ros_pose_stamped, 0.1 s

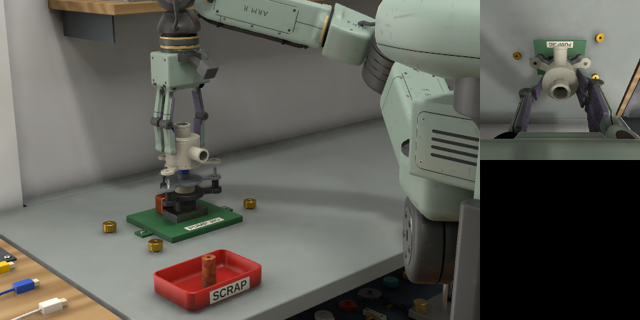R 753 1 148, 0 0 -100, 0 100 0, 56. Camera -213 703 444, 73 -63 -27, -65 -76 -1
pose: {position: {x: 0.7529, y: 0.0007, z: 0.1482}, orientation: {x: 0.000, y: 1.000, z: 0.001, w: 0.001}}
gripper: {position: 0.0560}

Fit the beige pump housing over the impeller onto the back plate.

pose: {position: {x: 0.7522, y: 0.0007, z: 0.1397}, orientation: {x: 0.000, y: 1.000, z: 0.001, w: 0.001}}
gripper: {position: 0.0463}
